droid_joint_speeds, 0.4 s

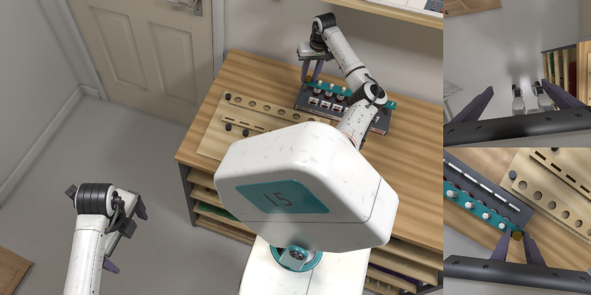R joints -52 70 70 63 -108 98 -162, 174 -766 110, 0 0 -100, 90 43 0, 33. L joints 117 25 -94 94 -65 96 -111, 432 86 307, 0 0 -100, 0 -100 0, 128. Torso joints 389. Base. Camera 128 234 1172, 19 -47 -86, -93 -38 0

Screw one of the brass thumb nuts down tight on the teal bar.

[0.00, 0.00, 0.00, 0.00, 0.00, -0.01, -0.05, 0.84, 0.00, 0.00, 0.00, 0.00, 0.00, 0.00, 0.00, 0.00, 0.000, 0.000, 0.000, 0.000]
